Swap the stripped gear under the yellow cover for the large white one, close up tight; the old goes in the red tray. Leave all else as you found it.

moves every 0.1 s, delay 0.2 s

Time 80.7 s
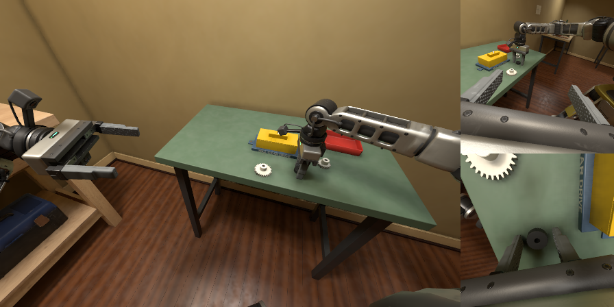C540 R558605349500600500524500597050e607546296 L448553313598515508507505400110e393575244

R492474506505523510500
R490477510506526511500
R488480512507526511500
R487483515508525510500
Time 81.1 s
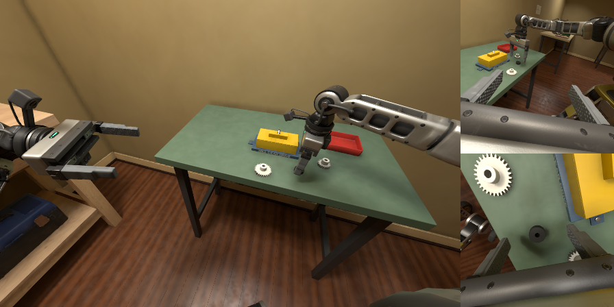C540 R555593351489599507550499587095e610543293 L449553313598515508507505400110e393575244

R487485516509526509500
R487488518510526508500
R488490519511526507500
R488492520511526506500
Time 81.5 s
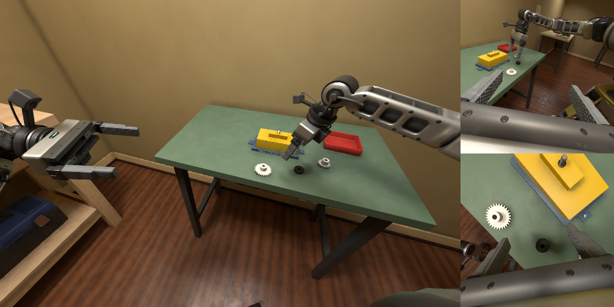C540 R549586359481594528582500557095e610543292 L448553313598515508507505400110e393575244

R489494521512526505500
R491497522512526504500
R493499523512526503500
R495502524513526502500
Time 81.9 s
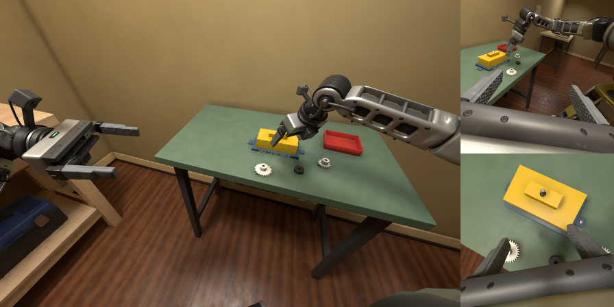C540 R545583366487587547596499527095e607546296 L448553313598515508507505400110e393575244

R498505525513526500500
R502509526513526499500
R505512525512525498500
R506514521508516498500
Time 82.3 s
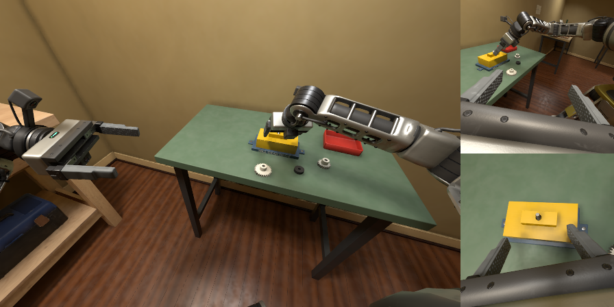C540 R543585378511575565599500484095e597552303 L449553313598516508507505400110e393575244

R506512515503506499500
R504507508
R501502503
hold
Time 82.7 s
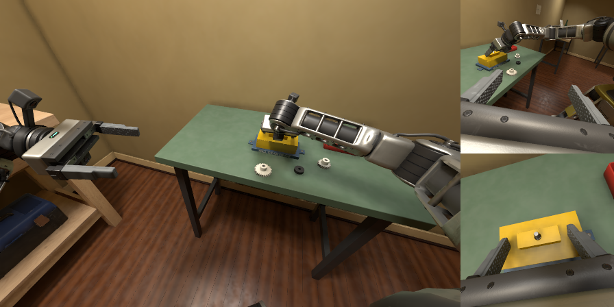C540 R546590385522570568595500469095e592555305 L449553313598516508507505400110e393575244

hold
R500500500500500500460
R501500500500500500460
R500500500500500500460
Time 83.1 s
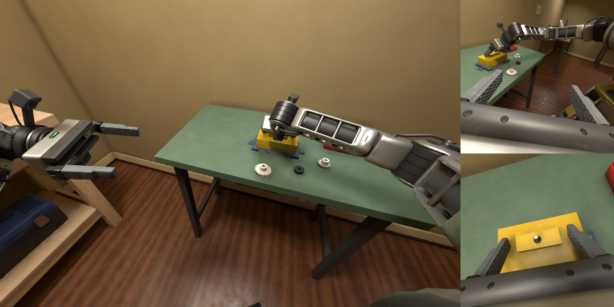C540 R545590385521570568595500470090e592555305 L448553313598515508507505400110e393575244

R500500500500500500490
R500498500500500500490
R500488500500500500490
R500475500
R498461500500498500500
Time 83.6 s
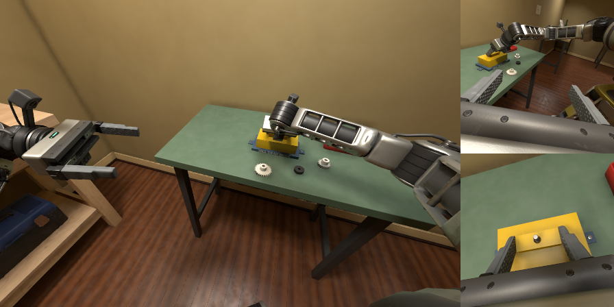C540 R546590385522570568595500470069e592555306 L448553314598515508507505400110e393575244

R494453499500496500500
R482453498501494500500e492482510
R469461497501493500500e485485513
R456476496500492500500
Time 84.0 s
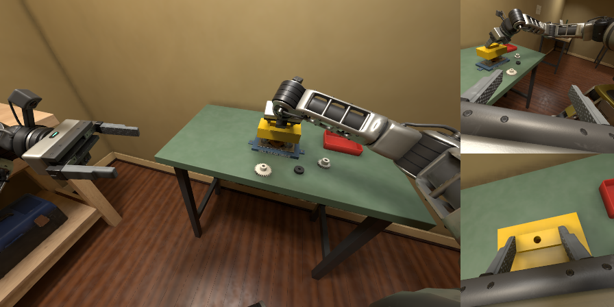C540 R544573385519570569596500473069e591548308 L449553313598515508507505400110e393575244

R449492495500491500500
R447506495500490500500
R448514495500490500500
R450521494500490500500
